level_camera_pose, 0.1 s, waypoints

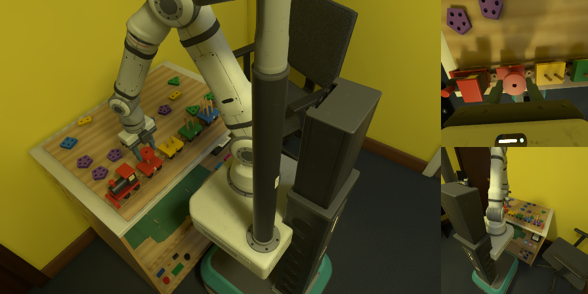R -316 750 670, 0 100 1, 64 -1 77, 49. Base. Camera 1620, -6 74 67, 100 9 0
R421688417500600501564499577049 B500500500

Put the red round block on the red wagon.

R420688415500600500564500577039
